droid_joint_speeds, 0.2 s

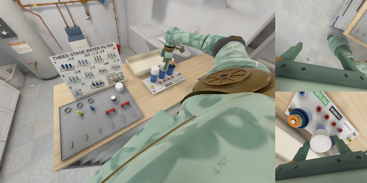R joints 52 81 -55 76 116 -98 162, 387 -610 139, -1 1 -100, -66 75 1, 74. L joints -17 87 46 115 159 -149 87, 318 466 334, 0 0 -100, 0 -100 0, 110. Torso joints 406. Base. Head -43 52. Camera 98 -52 576, 44 -42 -79, -69 -73 0

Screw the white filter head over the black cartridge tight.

[0.00, 0.00, 0.00, -0.01, 0.00, 0.00, -0.01, 0.33, 0.00, 0.00, 0.00, 0.01, 0.00, 0.00, 0.01, 0.00, 0.000, 0.000, 0.000, 0.00, 0.00, 0.00]
